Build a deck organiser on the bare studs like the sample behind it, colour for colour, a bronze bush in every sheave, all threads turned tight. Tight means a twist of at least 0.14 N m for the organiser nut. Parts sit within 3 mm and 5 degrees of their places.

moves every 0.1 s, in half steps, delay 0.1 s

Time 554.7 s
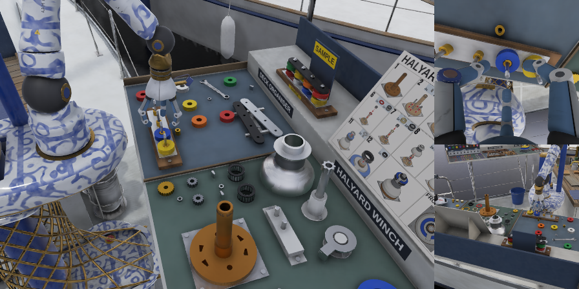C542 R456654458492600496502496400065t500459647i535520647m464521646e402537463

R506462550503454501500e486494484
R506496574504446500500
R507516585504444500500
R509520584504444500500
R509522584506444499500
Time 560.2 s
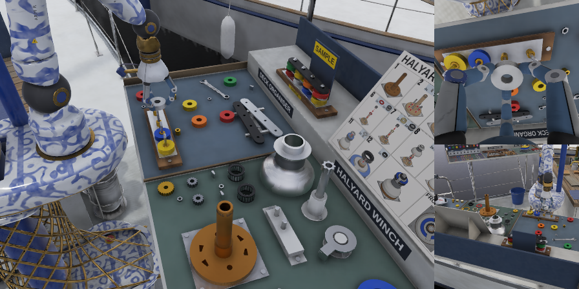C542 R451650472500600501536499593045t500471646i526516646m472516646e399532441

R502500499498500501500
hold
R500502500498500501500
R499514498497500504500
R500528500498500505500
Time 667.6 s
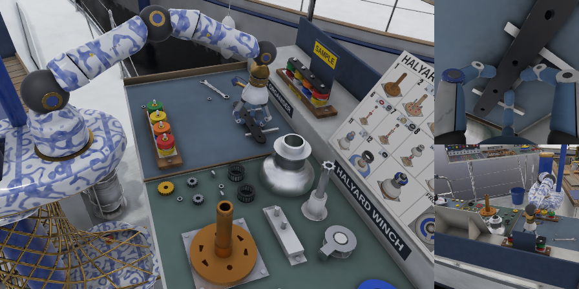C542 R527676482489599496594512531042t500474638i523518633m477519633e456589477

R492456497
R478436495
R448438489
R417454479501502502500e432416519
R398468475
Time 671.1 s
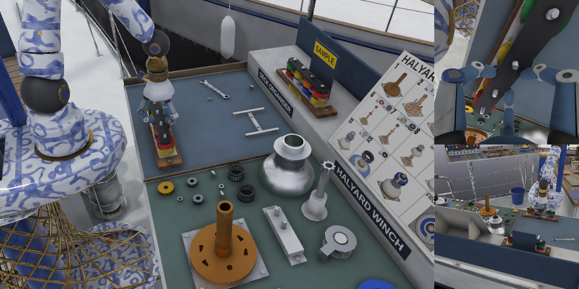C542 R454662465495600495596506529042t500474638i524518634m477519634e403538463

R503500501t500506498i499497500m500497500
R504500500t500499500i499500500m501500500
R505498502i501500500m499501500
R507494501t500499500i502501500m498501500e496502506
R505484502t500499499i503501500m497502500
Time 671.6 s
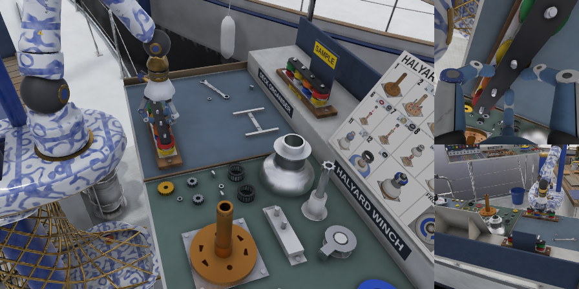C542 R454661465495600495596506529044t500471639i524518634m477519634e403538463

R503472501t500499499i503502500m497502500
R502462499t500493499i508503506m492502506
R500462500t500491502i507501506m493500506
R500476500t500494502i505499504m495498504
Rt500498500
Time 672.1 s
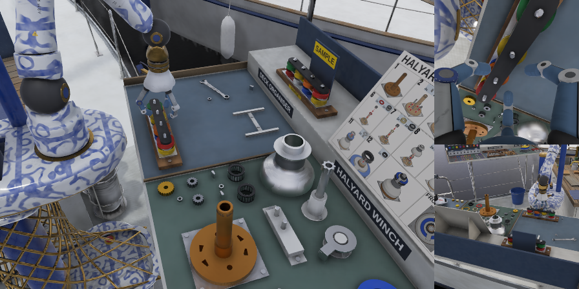C542 R455653465496600496596505529060t500463639i532521639m468521639e399536458

Ri500498499
hold
R500500496t500503498i498498497m502498497
R507496477t500511494i493495494m507495494
R513494454502498499500t500511494i489494494m510493494
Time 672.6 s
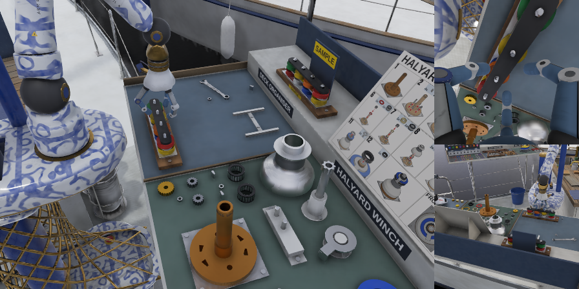C542 R455653464495600495596506529056t500464638i531518637m469518638e399535457

R519498429i490494496m510494496
R524502411501496497500t500504499i494497499m508495499
R526508406501496497500i496497500
R526514406501496497500t500502500i496498500m504498500
R528520405t500503500
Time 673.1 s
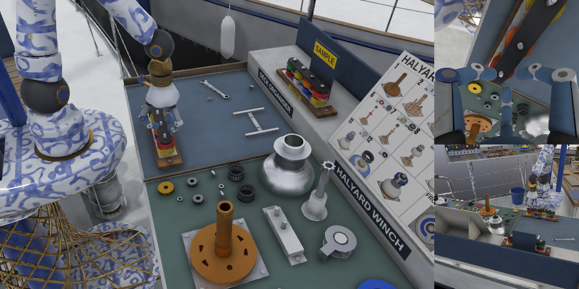C542 R461654443497600498595504532031t500475633i520512633m481511633e403534450

R527524408500496500500i499500500m501500499e561518513
R527530408499496498500t500505499i497498498m504498498e570522507
R525532408501496497500t500501500i499499500m501500500e572524493
R525534408501496497500t500501499i497498499m503498499
R524536411501496497500t500504498i493496497m506496497
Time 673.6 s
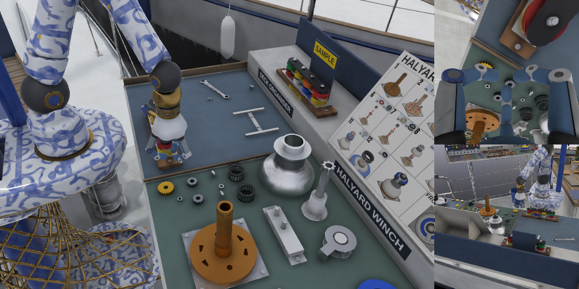C542 R468661418498600499594502535023t500479632i517510632m484510632e420539451

R524534416t500501501i501500501m499500501
R522532421501498497500t500500501
R516526439
R510516460499498498500
R504506480m499501500
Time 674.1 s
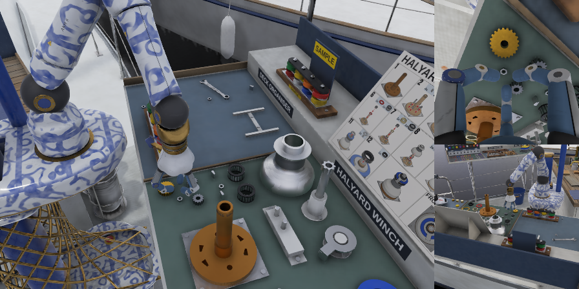C542 R473670399499600501593501537023t500480633i517509633m484509633e437547441

hold
R500500500
hold
R500504500
R498522501500504500500
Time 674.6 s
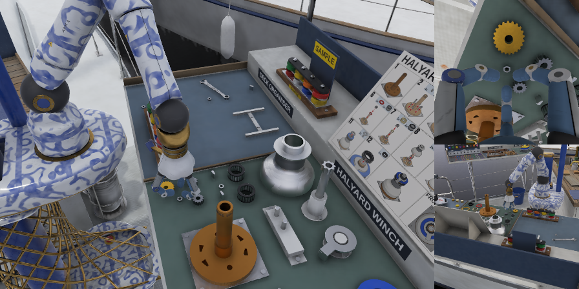C542 R473670397499600500593501538024t500480633i517510633m483510633e439548439

R499542503500508500500
R499542503
R499532503
R498516501e513510500
hold
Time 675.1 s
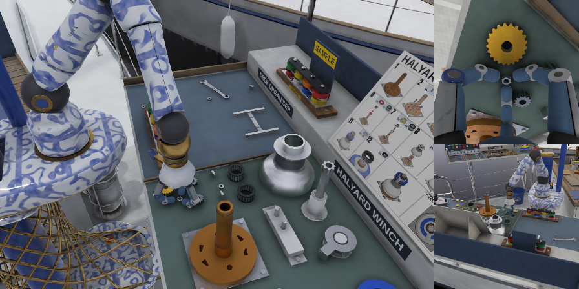C542 R473679398499600500594501534024t500480632i517509632m483510632e444551437

hold
hold
Rt500505500i496498500m504498500
R500502500
hold
Rt500504500i496498500m504498500
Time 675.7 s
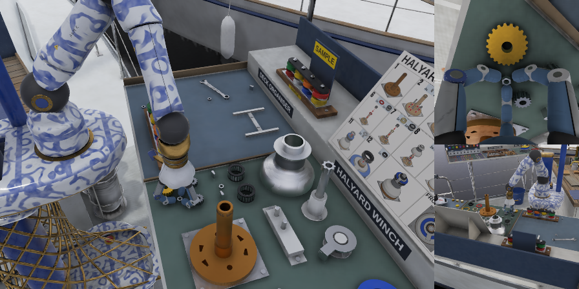C542 R473679397500600500594500534018t500483632i515508632m485509632e445552438

Ri496498501m503498501
Rt500503501m503498501
Rt500499500i499500500m500499500
Rt500504497i494497495m506496495
Rt500509493i488493489m512493489
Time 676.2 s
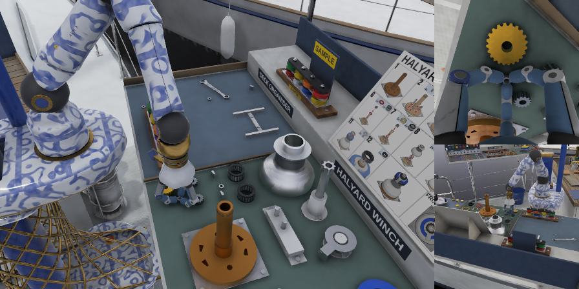C542 R473679398500600500594500534012t500487633i512507633m488507633e445552438

R500502500t500512492i484491487m516491487
R500496500i485492489
R500486500t500510493i485493489m513491489
R501468502500488500500
R498446505500464500500
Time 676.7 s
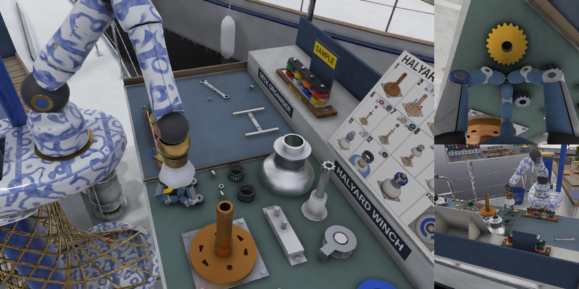C542 R473678397499600500594501534008t500488631i511505631m490507631e444551438

R492440521500436500500
R487446542500414500500
R482456560500402500500
R479468572501398502500
R476476576499396503500e438474505
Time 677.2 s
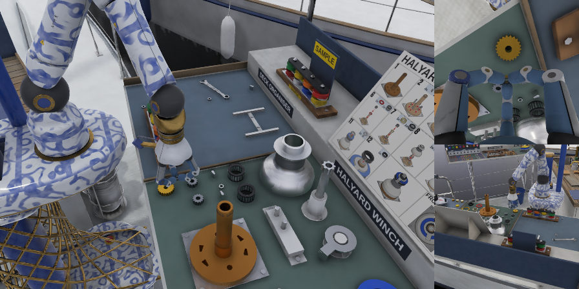C542 R471664406500600500556500583008t500488631i511505631m490507631e428541439

R476478576500396500500e441478501
R477476577500396500500
R478476575501398502500
R478478575501398502500
R476478576501398502500
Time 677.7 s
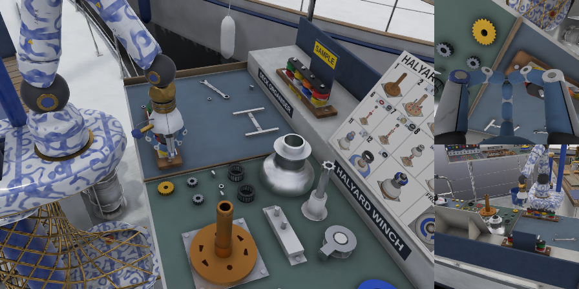C542 R465658426500600499463501593008t500488631i511505631m490507631e412534438

R477478568501416502500
R483482552502448499500i485494488m512490489
R489490534502478499500
R496496515501494502500
hold
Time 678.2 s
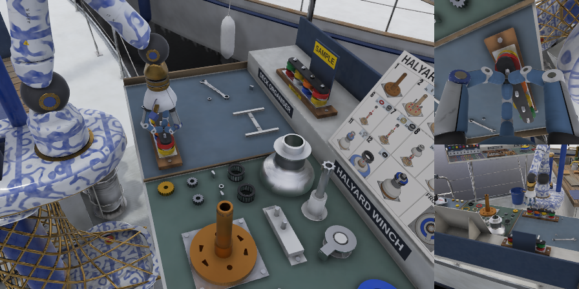C542 R460653442501600499415501553008t500488631i511505631m490507631e403532436

hold
R499500498
R499502498502500499500
R499508498
R499514498502498499500
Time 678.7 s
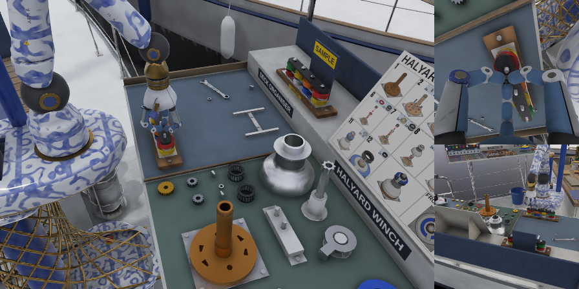C542 R460653442500600500415500553008t500488631i511505631m490507631e403532436

R499520498500494500500
R500520500500482500500
R500514500500464500500
R502506499500452500500
R500504500500448500500
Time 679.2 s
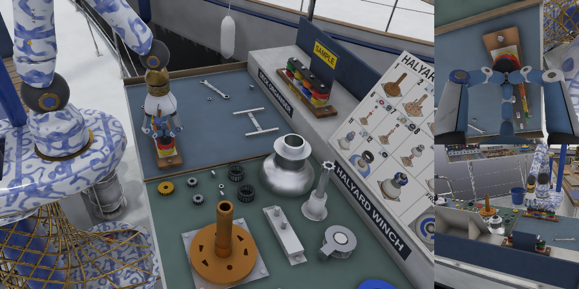C542 R460658442500600500409500541008t500488631i511505631m490507631e407533438

R500504500500460500500
R499502498500482500500
R500500500500496500500
hold
Rt500510492i484495489m512489490
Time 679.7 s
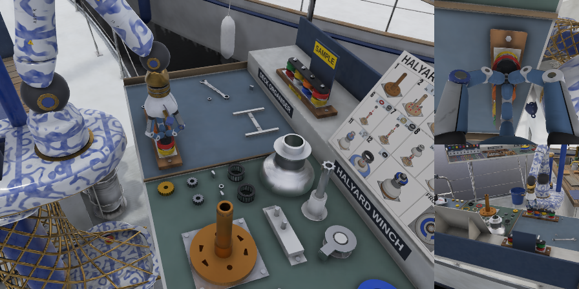C542 R460659442500600500401500514008t500488631i511505631m490507631e408533438

R500502500
R500506500
R500506500500506500500
R502502499500518500500
R500502500500536500500i487493489m513490488
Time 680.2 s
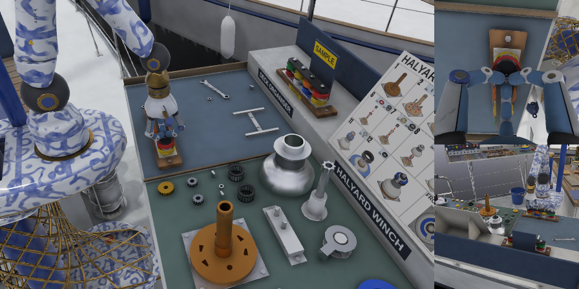C542 R460659442500600500401500517008t500488631i509507631m489505632e408533439

R500502500500556500500
R500502500500578500500
R500502500500598500500
R500502500500610500500
R500502500500614500500
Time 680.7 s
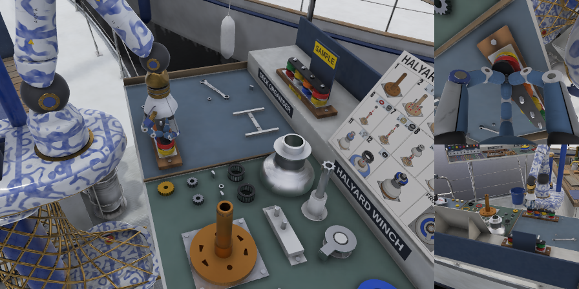C542 R460659442500600500433500575008t500488631i509507631m489505631e408533439

R500502500500614500500
R500502500500614500500e501502515
R500502500500614500500t500511492i487492490m514491488
R500502500500614500500
R500502500500614500500
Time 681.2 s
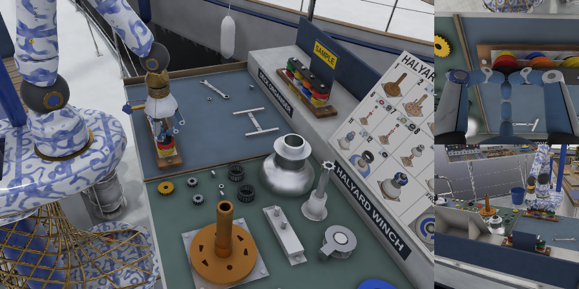C542 R460659442500600500531500595008t500488631i510506631m489505631e408534442

R500502500500612500500
R499502498500612500500
R499502498501614502500
R499502498501614502500e502504523
R500502500500614500500i488491490
